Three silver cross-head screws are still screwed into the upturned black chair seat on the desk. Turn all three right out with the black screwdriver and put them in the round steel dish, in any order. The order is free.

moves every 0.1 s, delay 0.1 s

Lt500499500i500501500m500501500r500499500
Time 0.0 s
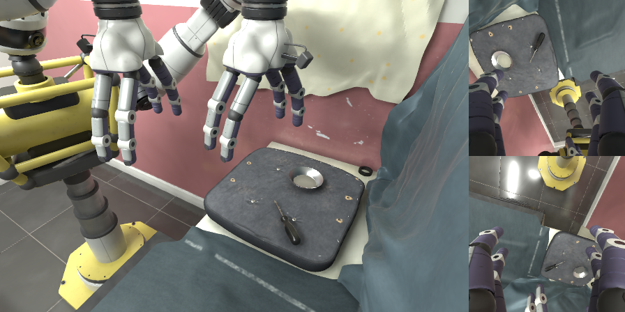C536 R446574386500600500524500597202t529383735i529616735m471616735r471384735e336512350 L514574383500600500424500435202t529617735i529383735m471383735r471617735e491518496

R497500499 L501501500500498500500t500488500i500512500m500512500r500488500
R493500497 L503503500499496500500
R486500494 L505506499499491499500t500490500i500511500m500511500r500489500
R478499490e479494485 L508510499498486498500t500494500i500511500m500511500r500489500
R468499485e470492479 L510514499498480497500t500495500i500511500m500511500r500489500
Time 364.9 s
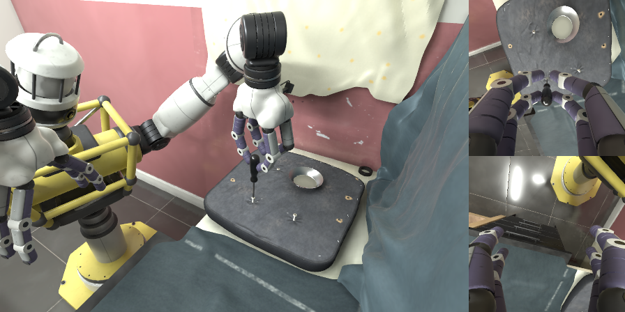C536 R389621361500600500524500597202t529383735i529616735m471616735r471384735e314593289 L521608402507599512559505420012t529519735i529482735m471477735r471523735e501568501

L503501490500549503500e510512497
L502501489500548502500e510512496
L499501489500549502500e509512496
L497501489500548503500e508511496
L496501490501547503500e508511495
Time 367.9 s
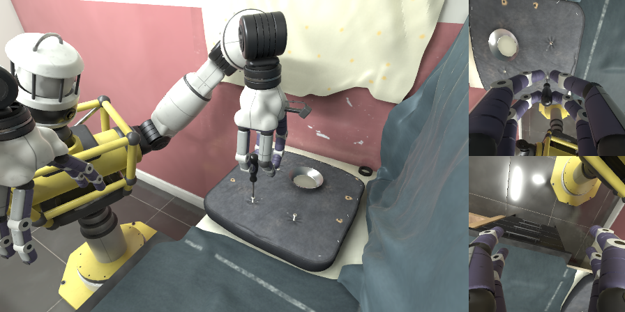C536 R389622361500600500524500597202t529383735i529616735m471616735r471384735e314593289 L522608396508600505474507404012t529519735i529482735m471477735r471523735e493559503

L502503512499449495500e483484504
L500503512499448495500e481484503
L497503511500448496500e480484501
L495503510500448496500e479484498
L493503509500448495500e478484497
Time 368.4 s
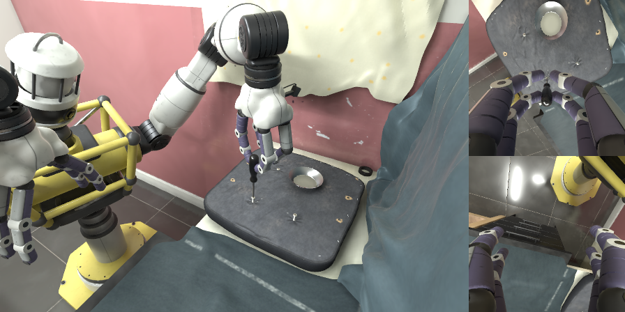C536 R389622361500600500524500597202t529383735i529616735m471616735r471384735e314593289 L521608402507599511558505418012t529519735i529482735m471477735r471523735e485552503

L491503507501449495500e478484496
L490504505501450496500
L491504503501452496500e489493496
L491504501500453497500e497499498
L491504499500452497500e500501498
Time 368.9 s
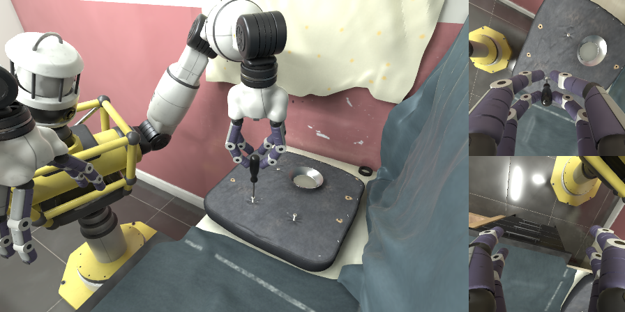C536 R389622361500600500524500597202t529383735i529616735m471616735r471384735e314593289 L516608405502599514600499498012t529519735i529482735m471477735r471523735e475545502

L490504498501452497500e501501498
L491504495501452497500e502501497
L492504494500452498500e502501497
L494504492500452498500e502502498
L495504491500451498500e503502498
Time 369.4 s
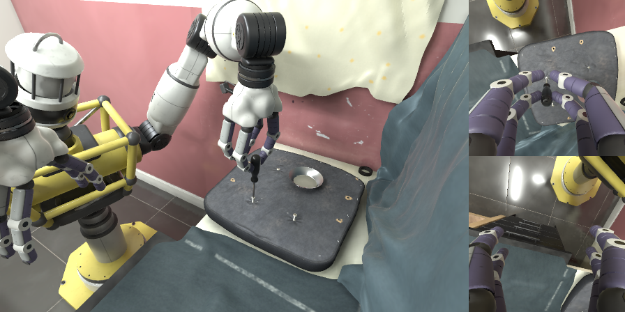C536 R389622361500600500524500597202t529383735i529616735m471616735r471384735e314593289 L510608402496599511564494577012t529519735i529482735m471477735r471523735e475545502

L496504492500458498500e509506500
L498504493500466499500e518512502
L500504496500479500500e518511502
L501504499500491501500e510506501
L500504500e505504500
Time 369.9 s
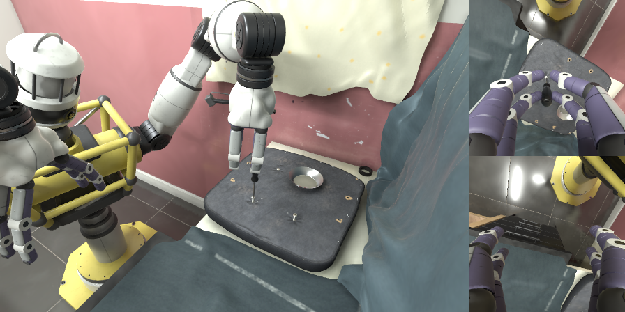C536 R389621361500600500524500597202t529383735i529616735m471616735r471384735e314593289 L508608399494600507509493599012t529519735i529482735m471477735r471523735e479548503

Le504503499
hold
hold
hold
L501502502501511502500e521515500
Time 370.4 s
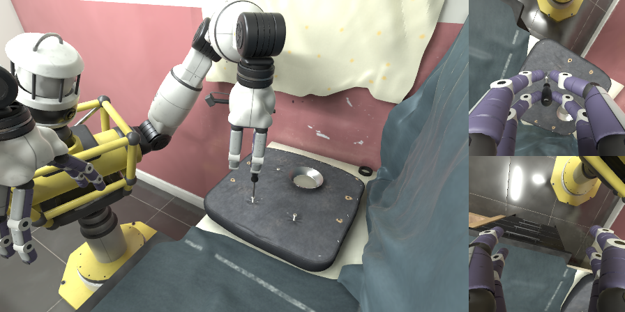C536 R389621361500600500524500597202t529383735i529616735m471616735r471384735e314593289 L509608399494600507509494599012t529519735i529482735m471477735r471523735e479548503

L502500505501525502500e536528500
L506500509501537503500e534528499
L505499510501545504500e524521498
L507499509502550504500e519517496
L509500508502550504500e516515494
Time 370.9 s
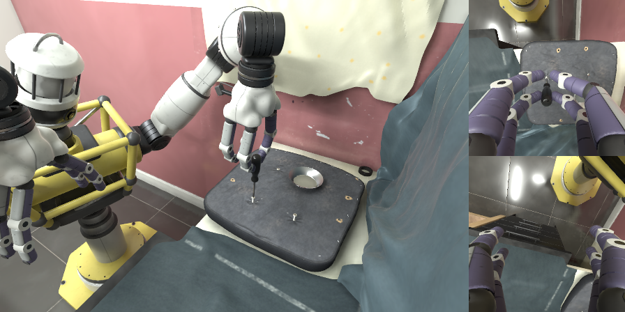C536 R389621361500600500524500597202t529383735i529616735m471616735r471384735e314593289 L510608403496599511566495575012t529519735i529482735m471477735r471523735e492558504

L509501505502547503500
L510501503502545503500e508509495
L510500502502545503500e502503497
L510500500501545502500e500500498
L510500498501544502500e501502499
